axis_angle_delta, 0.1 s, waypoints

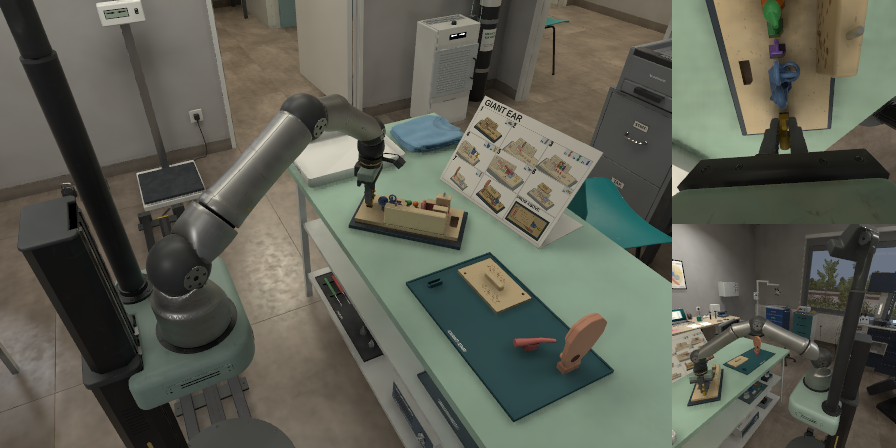R 614 320 64, 0 0 -100, -69 -72 0, 13. Base. Camera 48 -720 920, 31 71 -63, 91 -42 -2

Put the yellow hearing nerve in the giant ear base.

position: 0.0 0.0 -0.8; rotation: 0.05 0.02 1.00 0.5; gripper: 0.0
base: 0.0 0.0 0.0
